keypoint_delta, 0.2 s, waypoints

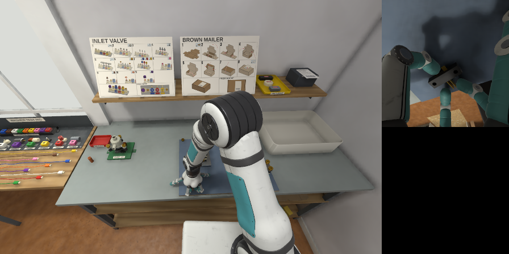R 8 837 369, 0 100 -1, 24 -1 -97, 36, tips 0 -26 133, 111 -36 131, 15 21 133, -15 22 132, -111 -36 131. Base. Camera 857, 0 71 71, 100 0 0

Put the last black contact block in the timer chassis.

R500504500501500495498501504t500500500i502499498m500500500r500500500l497499497 B500500500
